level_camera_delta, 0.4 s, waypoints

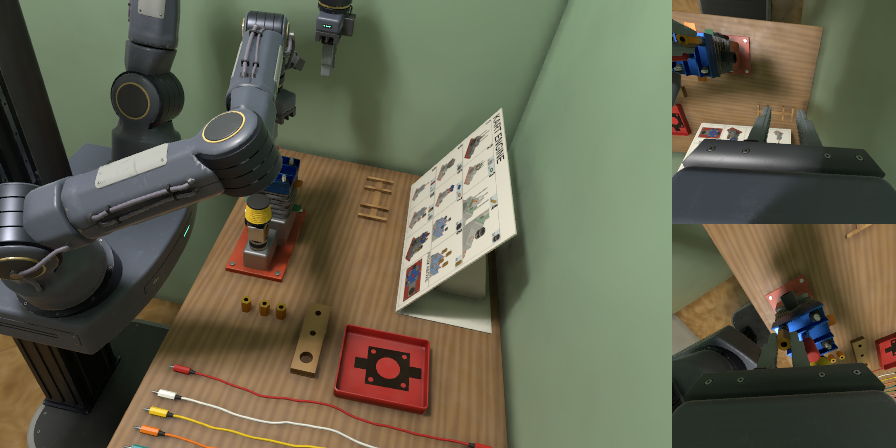R -84 587 864, 0 100 -1, 84 0 -54, 17. L 34 489 1026, 0 100 0, 19 0 98, 36. Base. Camera 1623, 7 68 73, 99 -10 0

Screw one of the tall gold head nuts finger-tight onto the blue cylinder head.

R499499500500500500483 L500500500500500500500 B501500500
